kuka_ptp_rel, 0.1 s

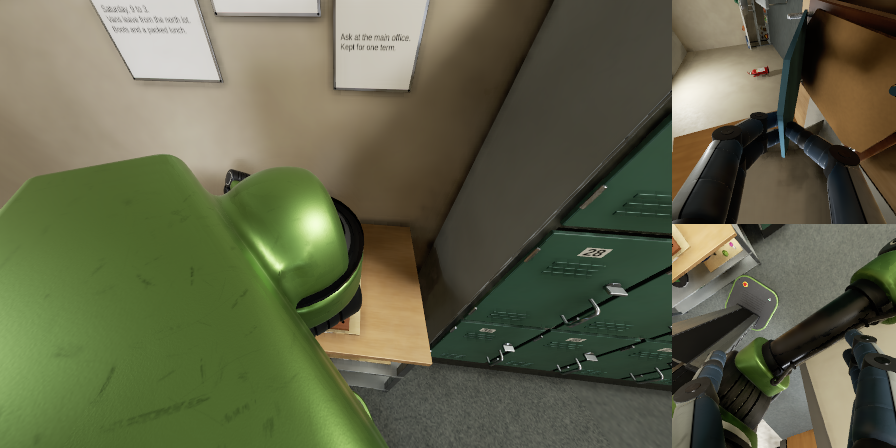R joints 23 82 133 -20 108 18, 236 -244 1355, 1 0 -100, 60 -80 1, 126, tips 0 -75 146, 12 74 147, -12 74 147. L joints 96 49 44 143 99 -110, -182 858 935, -96 2 -26, 25 -27 -93, 0, tips 0 9 145, 12 -8 146, -12 -7 148. Torso joints 548. Base. Head 66 46. Camera 65 76 1556, 28 64 -72, 91 -41 0

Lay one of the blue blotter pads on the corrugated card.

L: PTP_REL {A1 -0.06, A2 -0.24, A3 -0.19, A4 1.35, A5 -0.48, A6 1.70}
